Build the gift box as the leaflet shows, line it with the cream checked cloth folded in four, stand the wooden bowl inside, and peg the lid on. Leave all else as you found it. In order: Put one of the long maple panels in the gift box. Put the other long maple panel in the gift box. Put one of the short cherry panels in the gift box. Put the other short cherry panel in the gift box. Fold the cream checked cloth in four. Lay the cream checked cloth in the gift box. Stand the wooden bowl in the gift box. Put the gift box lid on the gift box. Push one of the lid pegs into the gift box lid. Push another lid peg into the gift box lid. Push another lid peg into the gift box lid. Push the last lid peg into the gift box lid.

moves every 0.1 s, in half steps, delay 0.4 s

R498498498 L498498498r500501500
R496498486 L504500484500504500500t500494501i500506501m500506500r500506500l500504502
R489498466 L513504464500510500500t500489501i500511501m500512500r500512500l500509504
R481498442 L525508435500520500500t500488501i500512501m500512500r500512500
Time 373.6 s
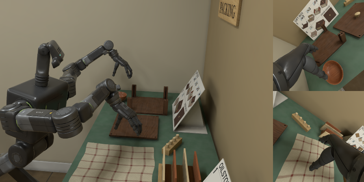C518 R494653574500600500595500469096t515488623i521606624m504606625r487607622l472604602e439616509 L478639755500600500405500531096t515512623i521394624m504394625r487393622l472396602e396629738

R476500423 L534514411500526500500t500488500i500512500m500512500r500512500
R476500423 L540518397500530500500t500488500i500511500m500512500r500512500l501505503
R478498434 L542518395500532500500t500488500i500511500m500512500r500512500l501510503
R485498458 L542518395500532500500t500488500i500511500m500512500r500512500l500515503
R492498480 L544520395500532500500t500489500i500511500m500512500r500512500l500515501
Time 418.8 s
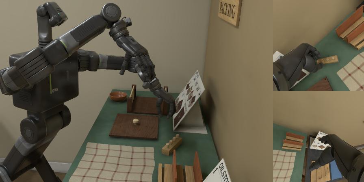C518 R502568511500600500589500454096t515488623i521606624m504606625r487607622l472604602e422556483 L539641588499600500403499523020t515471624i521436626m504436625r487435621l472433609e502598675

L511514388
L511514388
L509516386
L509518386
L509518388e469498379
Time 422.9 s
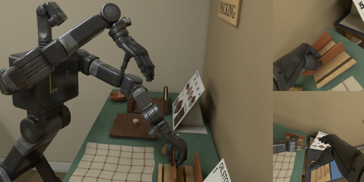C518 R502568510500600500589500454096t515488623i521606624m504606625r487607622l472604602e421556483 L545664521500600501403500523003t516464624i522446626m504447625r487450622l472450609e496607602

hold
L498472502
L498444502
L500410502e514452508
L498396506
L496392520500498500500
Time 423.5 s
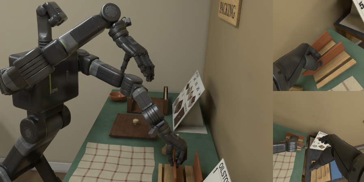C518 R502568510500600500589500454096t515488623i521606624m504606625r487607622l472604602e421556483 L545663521500600501403500523003t516465625i522446627m504447624r487450622l473451609e497607603

L495404540500496500500
L494438574500488500500
L492472604500482500500
L491494622500478500500e530504607
L491500626500478500500e524502605
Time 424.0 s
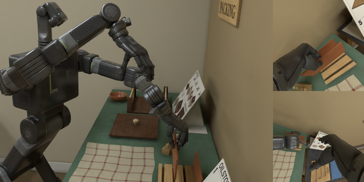C518 R502568510500600500589500454096t515488623i521606624m504606625r487607622l472604602e421556483 L545641523501600501402500522003t516465624i522446627m504447624r487450622l473451609e500597605

L489498624500480502500
L487500624500480502500i498513495m501502500
L489498624500478500500
L489500624502478500500
L489500624502478500500e490498596
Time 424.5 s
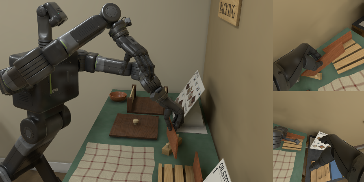C518 R502568511500600500589500454096t515488623i521606624m504606625r487607622l472604602e421556483 L543636549501600500400501506003t516465624i522446627m504447624r487450622l473451609e508595627

L489498622500478502500
L489498622500478500500
L489498622500480500500
L489500622502480500500
L489498620500478500500
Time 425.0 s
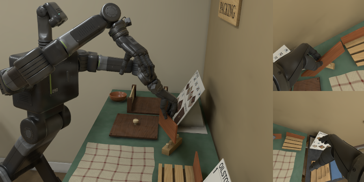C518 R502568511500600500589500454096t515488623i521606624m504606625r487607622l472604602e422556483 L541636580502600500401502488003t516464624i521446627m504447625r487450622l473451609e509597653

L489498620500478500500e452488591
L489496622500478500500e444482593
L489496620502480500500e440478587
L487498620502480502500
L487496618500480500500
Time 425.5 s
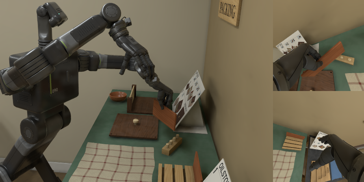C518 R502568511500600500589500454096t515488623i521606624m504606625r487607622l472604602e422556483 L540636611502600500405502470003t516464624i521446627m504447625r487450622l473451609e501597678

L487496620500478500500
L489496620500478500500
L489496618502478500500
L489496620502478500500
L487496618500480498500
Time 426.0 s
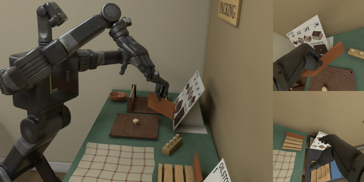C518 R502568511500600500589500454096t515488623i521606624m504606625r487607622l472604602e422556483 L538636642502600500412502453003t516464624i521446627m504447625r487450622l473451609e485592701

L489496618500480498500
L489496620500480500500t500482493m500501499
L489496622502478500500
L489496618502478500500e438486519
L489496618500478500500
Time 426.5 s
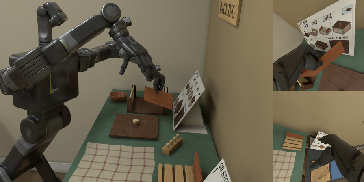C518 R502568511500600500589500454096t515488623i521606624m504606625r487607622l472604602e422556483 L536636675502600500423502437003t516464624i521446627m504447625r487450622l473451609e461585717

L489496618500480498500
L489496620500480498500
L489496618502478498500
L489496616502478500500
L489498618502478500500
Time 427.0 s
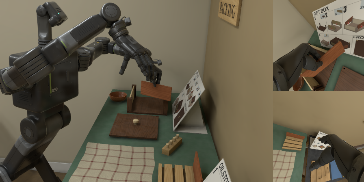C518 R502568511500600500589500454096t515488623i521606624m504606625r487607622l472604602e421556483 L534636706502600501436502423003t516464624i521446627m504447625r487450622l473451609e446581722

L491496620500480498500e486504502
L491496620500480498500
L489496618500480498500
L489496616502478500500
L491496612502478500500
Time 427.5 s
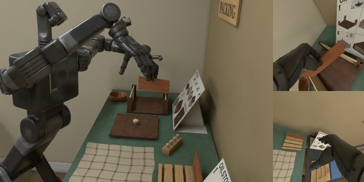C518 R502568511500600500589500454096t515488623i521606624m504606625r487607622l472604602e421556483 L532636733502600501449502414003t516464624i521446627m504447625r487450622l473451609e440578723

L492498608502480500500
L494510582502486500500
L495520552502492498500
L497516522502496498500
Lt499483494m500501501
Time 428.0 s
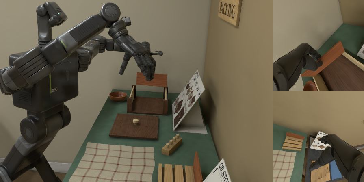C518 R502568511500600500589500454096t515488623i521606624m504606625r487607622l472604602e421556483 L530636766502600501467502406003t516464624i521446627m504447625r487450622l473451609e443580723

hold
hold
hold
hold
hold
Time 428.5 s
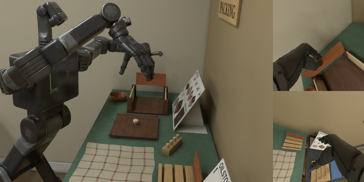C518 R502568511500600500589500454096t515488623i521606624m504606625r487607622l472604602e421556483 L530639773503600502471503404003t515464624i521446627m504447626r487450622l473451609e446581722

L500498494
L500498492
L500496494
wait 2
Lm500501499
L498498498500498502500
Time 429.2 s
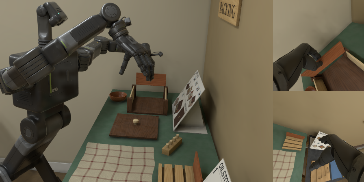C518 R502568511500600500589500454096t515488623i521606624m504606625r487607622l472604602e421556483 L530639773503600502471503404003t515464624i521446627m504447626r487450622l473451609e446581722

L494498498504494502500
L492498498506494500500
L494498496504496500500
L498496498502498500500
L500496498
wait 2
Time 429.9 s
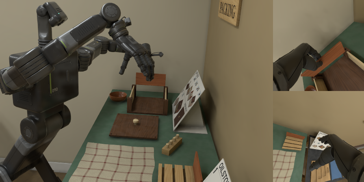C518 R502568511500600500589500454096t515488623i521606624m504606625r487607622l472604602e421556483 L529639773502600504474505404003t515464624i521446627m504447626r487450622l473451609e446581722

L498500500498500500500
L496502502
L496502500498498500500
L498500498
L500504498
L500512498
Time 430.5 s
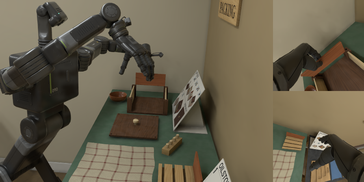C518 R502568511500600500589500454096t515488623i521606624m504606625r487607622l472604602e421556483 L529640773502600504475505403003t515464624i521446627m504447626r487450622l473451609e446581722

L500516498
L500516498
L500508498
hold
hold
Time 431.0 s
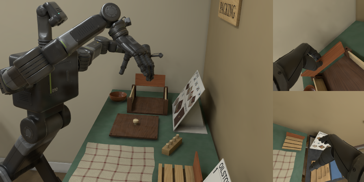C518 R502568511500600500589500454096t515488623i521606624m504606625r487607622l472604602e421556483 L528642773502600504475504403003t515464624i521446627m504447626r487450622l473451609e447581722

hold
hold
L498518496
L498542496
L500560496502500500500
L500564496
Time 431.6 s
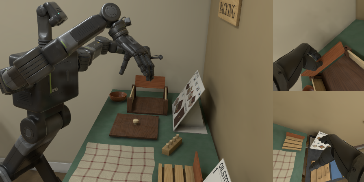C518 R502568511500600500589500454096t515488623i521606624m504606625r487607622l472604602e421556483 L529644773502600504475504403003t515464624i521446627m504447626r487450622l473451609e447581722

L500560496
L498548496502500500500
L498530496
L498516496
hold
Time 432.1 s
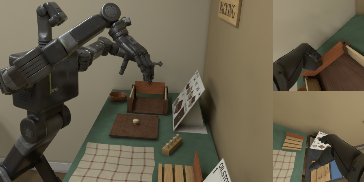C518 R502568511500600500589500454096t515488623i521606624m504606625r487607622l472604602e421556483 L529658773502600504475505403003t515464624i521446627m504447626r487450622l473451609e451583721

hold
hold
L500498498t500491497i500507497r500502499
Lt500499500i500501500m500501500r500501500
Lt500501500i500499500m500499500r500499500l500499500
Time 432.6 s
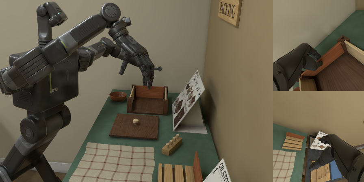C518 R502568511500600500589500454096t515488623i521606624m504606625r487607622l472604602e421556483 L528663773502600505475506403004t515465624i521446626m504447626r487450622l473451609e453583721

Lt500501500i499499500m500498500r500498500l500498500
Lt500502500i500498500m500497500r500497500l500497500
Lt500502500i500494501m500496500r500497500l500496500
Lt500507499i500489498m500491499r500490500l499491500
Lt500505499i500487497r501489500l500489500
Lt500502500i500492498m500495500r501492500
Lt500498500i500498500m500499500l500493500
